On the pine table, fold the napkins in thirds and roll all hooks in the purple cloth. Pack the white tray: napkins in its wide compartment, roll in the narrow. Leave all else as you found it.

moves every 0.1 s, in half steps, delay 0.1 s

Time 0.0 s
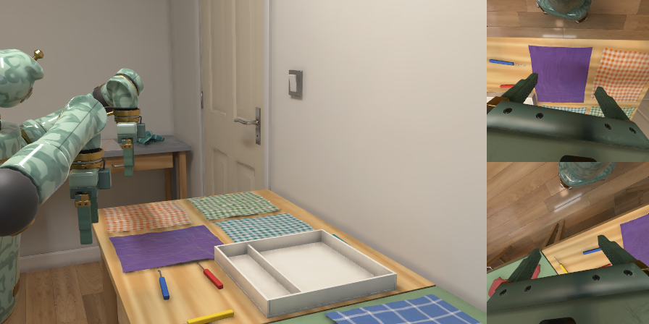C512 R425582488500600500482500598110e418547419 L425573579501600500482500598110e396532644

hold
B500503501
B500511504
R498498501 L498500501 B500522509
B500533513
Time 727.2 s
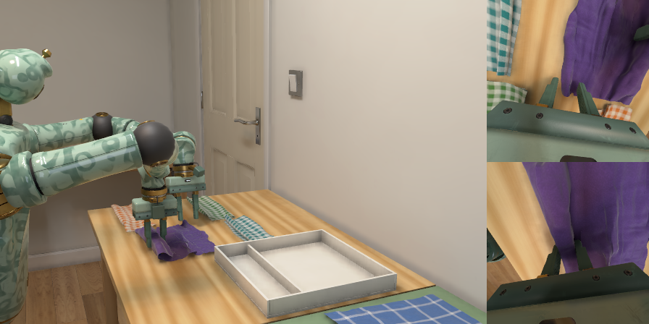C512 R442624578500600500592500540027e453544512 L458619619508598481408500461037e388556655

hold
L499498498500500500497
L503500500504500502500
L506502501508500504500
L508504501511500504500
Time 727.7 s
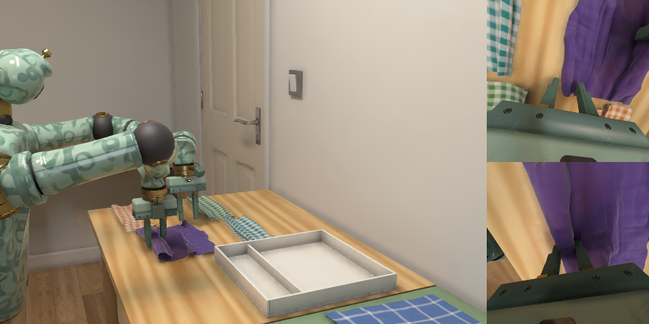C512 R442624578500600500592500540027e453544512 L459620619507598484408500461034e389555654

L508504501511500504500
L508504501511500504500
L508504501511500504497
L508504501511500504500
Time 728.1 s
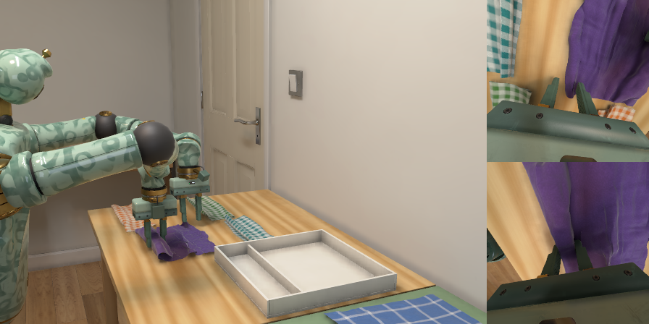C512 R442624578500600500592500540027e453544512 L461621619503600492408500461031e393554649

L508504501510500503500
L507506499507500502500
L503508500504500502500
L500510500
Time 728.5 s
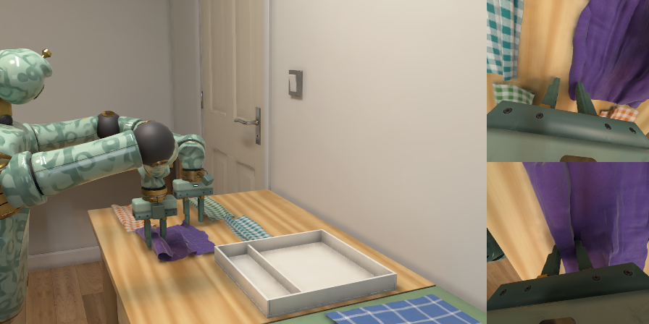C512 R442624578500600500592500540027e453544512 L462622619501600497408500460031e395554646

L500510500
L500508500
L499508498
L499510498
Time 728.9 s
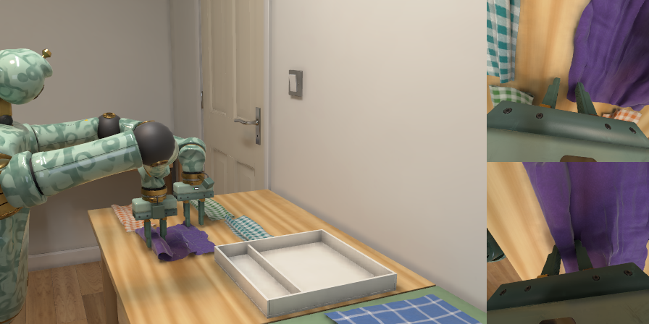C512 R442624578500600500592500540027e453544512 L462624619501600497408500461031e396555646

L500510500
L500508500
L499506498
R500500500 L500498500
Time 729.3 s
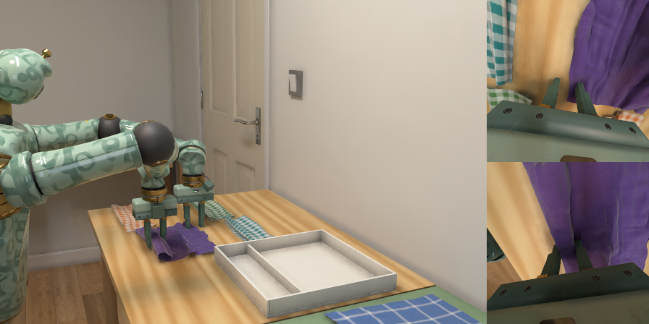C512 R442624578500600500592500540027e453544512 L462626619501600497408500460030e396556645

R500500500
hold
hold
hold
